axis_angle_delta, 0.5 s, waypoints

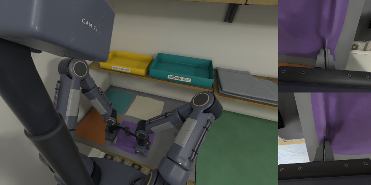R 312 -61 14, 0 0 -100, 100 -1 0, 2. L 332 125 14, 0 0 -100, -100 1 0, 2. Base. Camera -117 -180 819, 74 24 -62, 32 -95 1

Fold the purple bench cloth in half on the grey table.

right position: 0.6 0.0 1.1; rotation: -0.89 0.20 -0.41 0.2; gripper: 0.0
left position: 0.4 0.1 0.6; rotation: 0.58 -0.80 -0.12 0.4; gripper: 0.0
base: 0.0 0.0 0.0
